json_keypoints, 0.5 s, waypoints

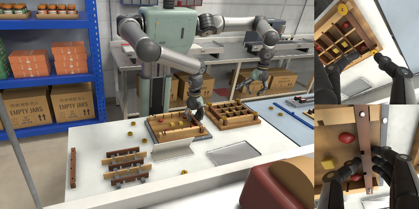R 378 74 53, 0 10 -99, 0 99 10, 21, tips 0 -20 145, 23 18 147, 0 18 147, -23 18 147. L 378 455 171, 0 0 -100, 62 78 0, 28, tips 0 24 145, 23 -101 131, 0 -22 147, -23 -103 129. Base. Camera 1252 -458 713, -81 29 -50, 31 95 4
{"right": {"points": [378.4, 62.0, 172.2, 377.9, 53.8, 50.7, 378.0, 94.2, 54.8], "thumb": [0.0, -20.2, 144.8], "index": [23.0, 18.0, 146.6], "middle": [0.0, 18.0, 146.6], "ring": [-23.0, 18.1, 146.7]}, "left": {"points": [377.6, 455.4, 291.0, 392.7, 473.8, 171.0, 362.6, 436.0, 171.1], "thumb": [0.0, 23.9, 144.5], "index": [23.0, -100.7, 131.0], "middle": [0.0, -22.2, 146.6], "ring": [-23.0, -102.5, 129.0]}, "base": [0.0, 0.0, 0.000]}

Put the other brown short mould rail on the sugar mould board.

{"right": {"points": [378.6, 59.5, 193.5, 378.1, 48.9, 71.8, 378.2, 94.3, 76.4], "thumb": [0.0, -22.2, 144.8], "index": [23.0, 20.8, 146.5], "middle": [0.0, 20.9, 146.6], "ring": [-23.0, 20.9, 146.7]}, "left": {"points": [377.6, 455.4, 291.0, 392.6, 473.8, 170.9, 362.6, 436.2, 171.0], "thumb": [0.0, 24.0, 144.5], "index": [23.0, -103.3, 128.4], "middle": [0.0, -21.6, 146.5], "ring": [-23.0, -103.3, 128.7]}}
